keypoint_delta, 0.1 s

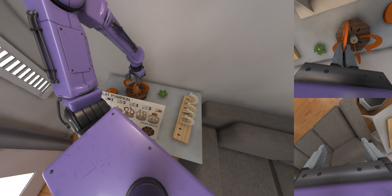R 564 240 -263, 0 100 0, -77 0 64, 94. L -59 530 435, 0 100 0, -77 1 64, 9. Base. Head 40 60. Camera 761, 0 87 50, 100 0 0

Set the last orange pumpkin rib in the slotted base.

R500500500 L469518508502500490494501513 B500500500
